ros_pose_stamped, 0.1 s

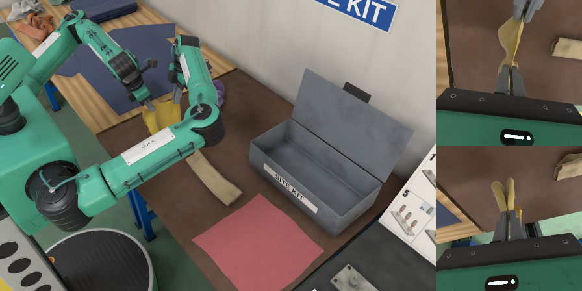R 574 31 174, -31 4 -95, -14 -99 0, 5. L 479 49 175, 31 -5 -95, -14 -99 1, 4. Base. Camera 48 -903 1012, 42 56 -71, 78 -62 -2
right_pose: {position: {x: 0.5741, y: 0.0307, z: 0.1741}, orientation: {x: -0.985, y: 0.069, z: 0.161, w: 0.009}}
right_gripper: {position: 0.0048}
left_pose: {position: {x: 0.4794, y: 0.0491, z: 0.1754}, orientation: {x: 0.985, y: -0.069, z: 0.157, w: 0.014}}
left_gripper: {position: 0.0043}
base: {forward: 0.0000, left: 0.0000, turn_left: 0.000}

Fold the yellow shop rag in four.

right_pose: {position: {x: 0.5745, y: 0.0307, z: 0.1738}, orientation: {x: -0.985, y: 0.069, z: 0.160, w: 0.009}}
right_gripper: {position: 0.0061}
left_pose: {position: {x: 0.4791, y: 0.0491, z: 0.1753}, orientation: {x: 0.985, y: -0.069, z: 0.156, w: 0.014}}
left_gripper: {position: 0.0063}
base: {forward: 0.0000, left: -0.0002, turn_left: 0.000}
